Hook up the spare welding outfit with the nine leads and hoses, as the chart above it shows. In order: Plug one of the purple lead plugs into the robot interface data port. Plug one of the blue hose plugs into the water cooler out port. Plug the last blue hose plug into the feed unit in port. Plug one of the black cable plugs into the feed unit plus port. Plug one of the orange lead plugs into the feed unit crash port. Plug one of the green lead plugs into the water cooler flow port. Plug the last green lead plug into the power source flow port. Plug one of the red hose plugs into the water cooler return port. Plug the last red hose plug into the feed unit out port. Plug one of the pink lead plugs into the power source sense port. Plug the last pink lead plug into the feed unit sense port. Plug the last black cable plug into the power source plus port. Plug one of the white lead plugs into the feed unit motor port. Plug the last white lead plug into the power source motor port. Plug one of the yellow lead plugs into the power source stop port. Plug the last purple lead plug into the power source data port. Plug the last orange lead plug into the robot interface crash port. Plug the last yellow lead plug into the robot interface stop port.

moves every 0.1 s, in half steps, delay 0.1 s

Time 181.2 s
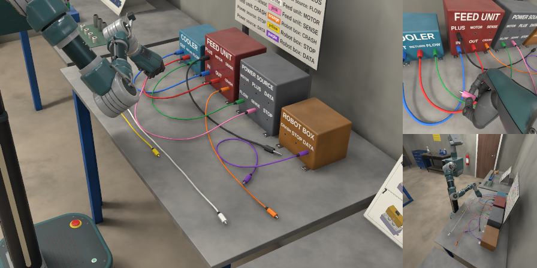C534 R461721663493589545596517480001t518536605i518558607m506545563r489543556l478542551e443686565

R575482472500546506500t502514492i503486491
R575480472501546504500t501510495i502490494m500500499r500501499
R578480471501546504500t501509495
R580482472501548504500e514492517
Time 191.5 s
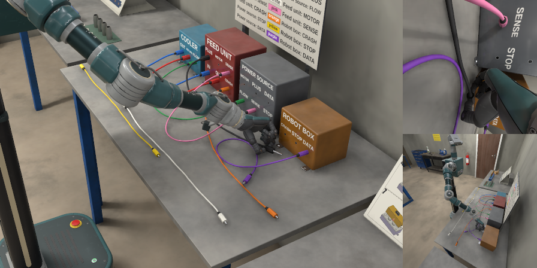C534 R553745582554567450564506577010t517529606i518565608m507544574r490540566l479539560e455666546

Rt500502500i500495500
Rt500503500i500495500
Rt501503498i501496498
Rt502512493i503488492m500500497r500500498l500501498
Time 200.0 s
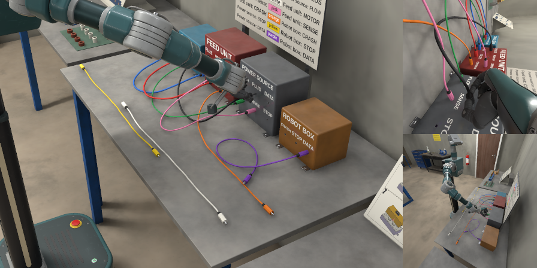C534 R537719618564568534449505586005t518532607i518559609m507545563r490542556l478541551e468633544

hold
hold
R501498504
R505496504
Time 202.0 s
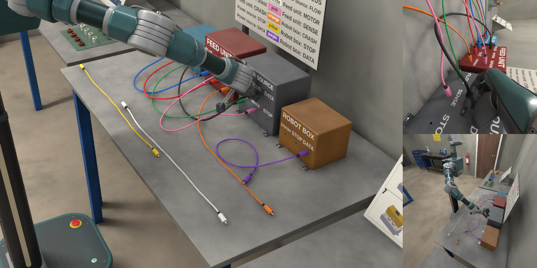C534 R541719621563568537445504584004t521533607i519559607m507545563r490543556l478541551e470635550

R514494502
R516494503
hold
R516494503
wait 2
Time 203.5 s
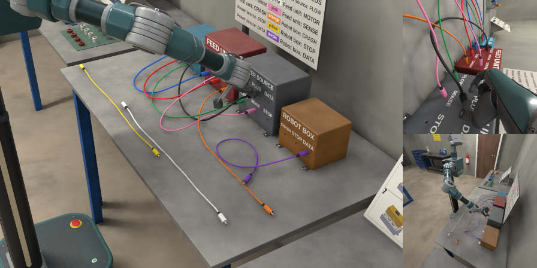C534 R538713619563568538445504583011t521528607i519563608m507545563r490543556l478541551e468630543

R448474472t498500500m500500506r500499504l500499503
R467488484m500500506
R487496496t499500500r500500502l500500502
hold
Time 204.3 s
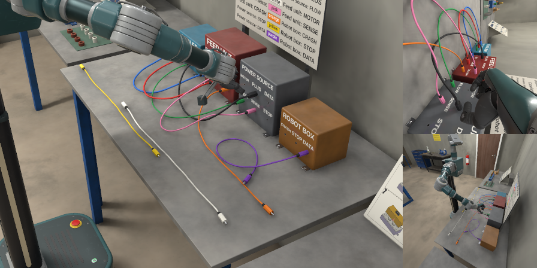C534 R527708613563568538445504583014t517527607i518567608m507544574r490541564l478540558e462624531

R434498463r500499501
R419498457
R412498453
R412498453
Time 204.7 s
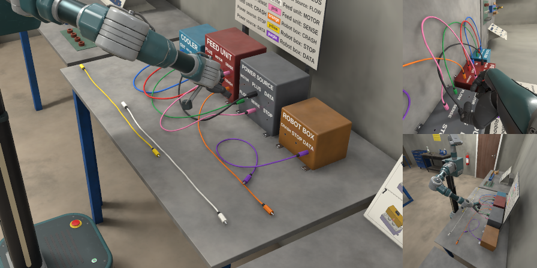C534 R515708606563568538445504583014t517527607i518567608m507544574r490540566l479540559e455623522

R412498453
R414498453
R420498455
R428500462
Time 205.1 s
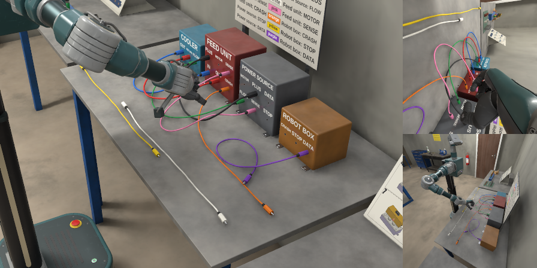C534 R497707596563568538445505584014t517527607i518567608m507544574r490540566l479540559e440623509

R456498479
hold
hold
R499500502
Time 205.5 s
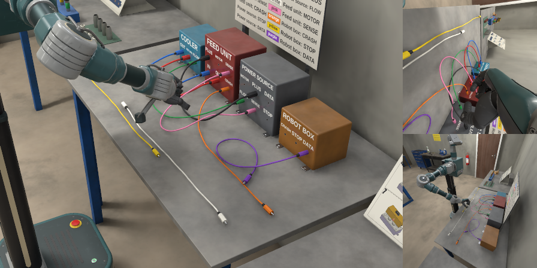C534 R487708591563568538445504583014t517527607i518567608m507544574r490540566l479540559e431622504

hold
hold
hold
hold
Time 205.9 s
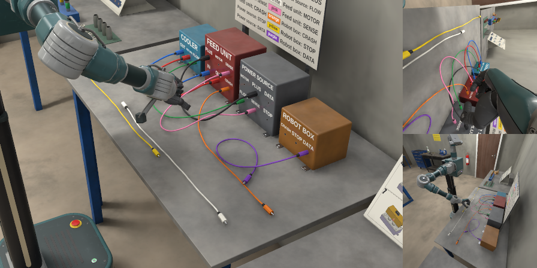C534 R487708591563568538445504583014t517527607i518567608m507544574r490540566l479540559e431622504

hold
R501496502
R505494506500502500500
R508492507502504501500
R512490510502506501500
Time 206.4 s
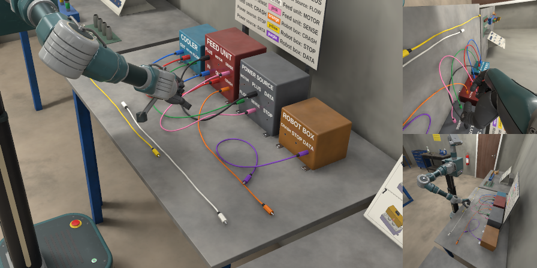C534 R488707592563568537446504584014t517527607i518567608m507544574r490540566l479540559e431622504

R515488513502508501500
R518486516504510501500
R522484517506510502500
R525482520506512502500
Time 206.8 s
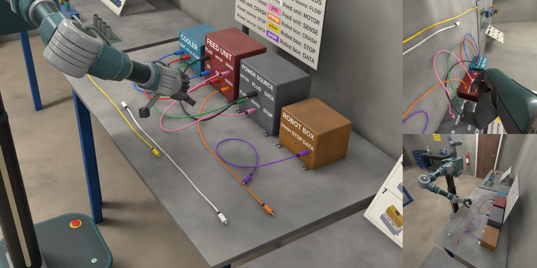C534 R493705594565568535452501588014t517527607i518567608m507544574r490540566l479540559e434622506

R526482525506514502500
R527480529508516502500
R528480531509516505500e519504514
R528480531511518505500
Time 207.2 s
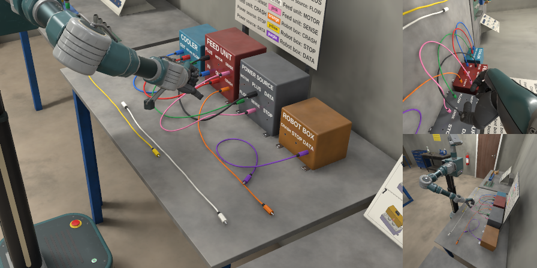C534 R499702599566568532460495592014t517527607i518567608m507544574r490540566l479540559e438622508

R528480533512520508500
R527480535514522510500
R526480537516524511500
R526484533517526513500
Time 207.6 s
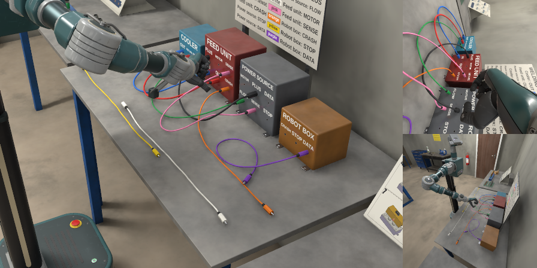C534 R506697607566570528478483596014t517527607i518567608m507544574r490540566l479540559e443625512

R524486530518526516500
R525488526520528516500e503542509
R522490523521530519500e503540511
R527490521524536524500e499546510
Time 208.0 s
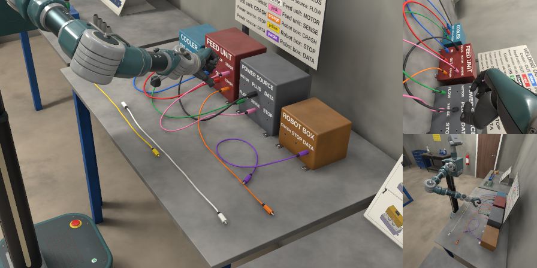C534 R511696611563574525495472596014t517527607i518567608m507544574r490540566l479540559e444631513

R523498513523536528500e494548507
R520502502521534527500e490544505
R517506491521534527500e483544501
R514510481520536529500e477544499
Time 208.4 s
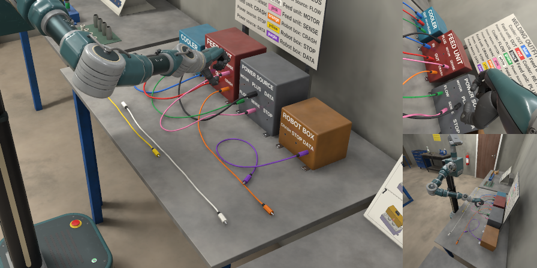C534 R516696613553581523527458586014t517527607i518567608m507544574r490540566l479540559e443641515

R512512472520538531500e474542496
R511514464518538530500e470540495
R507518454518536530500e465538492
R503520447517536532500e461534490
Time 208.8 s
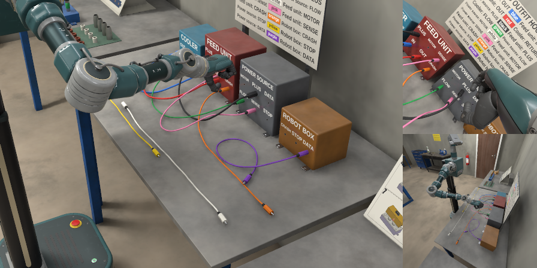C534 R518700606540589524558456568014t517527607i518567608m507544574r490540566l479540559e438650514

R501522440516538532500e459530490
R497522432516536530500e458524487
R493522427515536527500e455520484
R489520424513534527500e455514484
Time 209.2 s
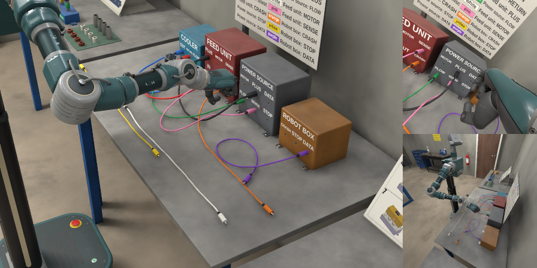C534 R518705593525593527583465544014t517527607i518567608m507544574r490540566l479540559e429656512

R487518425513532527500e456512487
R485516425511530524500e456508487
R481514423510530522500e458504485
R480510427508528521500e460500486
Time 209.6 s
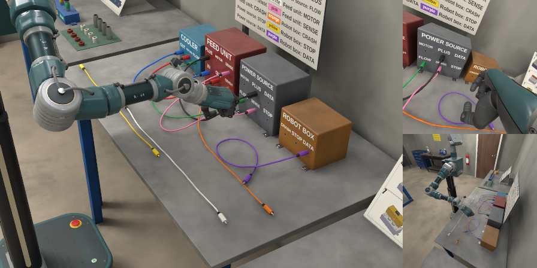C534 R515709576514594532596479520014t517527607i518567608m507544574r490540566l479540559e419659509

R479506431507524519500e464498487
R480504435506522516500
R480504442506520514500
R481500451505518512500
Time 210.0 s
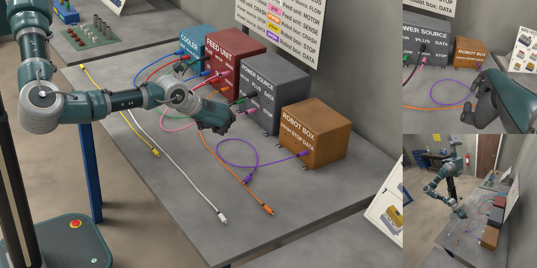C534 R511711561508593536600491501014t517527607i518567608m507544574r490540566l479540559e410659506

R484500457503514509500
R486498464502512507500
R488498471502510507500
R491498483
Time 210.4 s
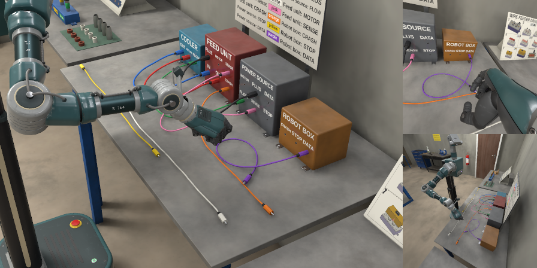C534 R508711552505592538600498491014t517527607i518567608m507544574r490540566l479540559e404659505

R494498492499502502500
hold
R498500501
R499500502500500500500
hold
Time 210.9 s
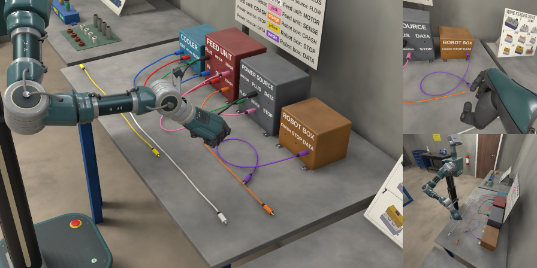C534 R507711551504592539599500489014t517527607i518567608m507544574r490540566l479540559e403658504

R501500502t500503500i500497500
R517512513498500499500t500504499i500496499
R538524526494500500500t500502500i500498500
R562536537491500502500t500504498i500496498r500500499
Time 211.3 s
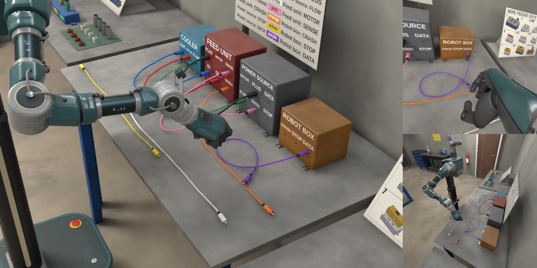C534 R511714553504593537599500489009t518530606i518564607m507544574r490540566l479540559e408659506

R579544544487502500500t500499500i500501500r500501500
R584548548485502500500
R583550550485500500500t500498501i500502501r500500501
R581550549485500500500
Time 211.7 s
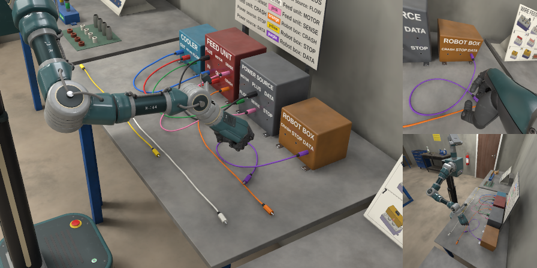C534 R529724562503596528599500489010t518529606i518565607m507544574r490541566l479540559e427665517

R579552549485500500500
R563552542489500501500
R532548526494500500500
R507536511496500499500
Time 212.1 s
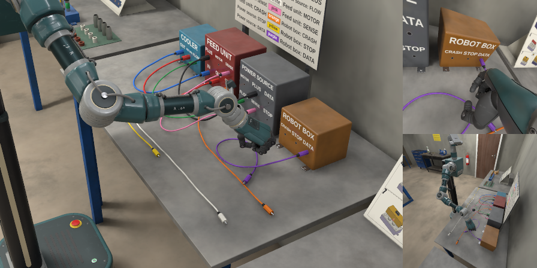C534 R543735569501598521599501489010t517529607i518565608m507544574r490540566l479540559e439673534

hold
R496502501
hold
hold
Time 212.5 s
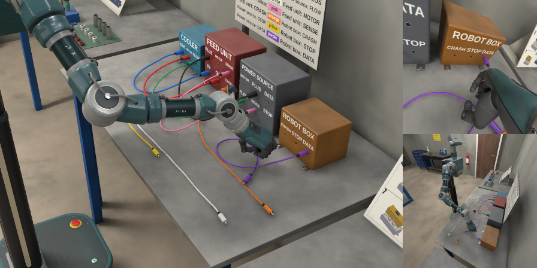C534 R543737569502598520599500489010t517529607i518565608m507544574r490540566l479540559e439674535

R499514502501500498500
R499528504502498499500
R498532506502498499500
R497528503
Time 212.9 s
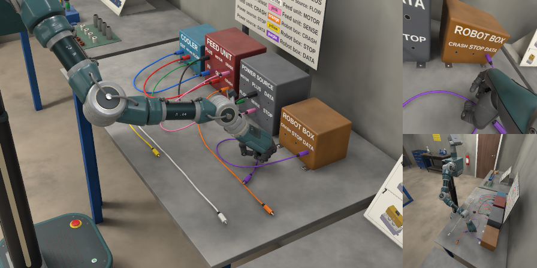C534 R543742570502598521599500490010t517529607i518565608m507544574r490540566l479540559e440676537

R496524501
R496518501
hold
hold
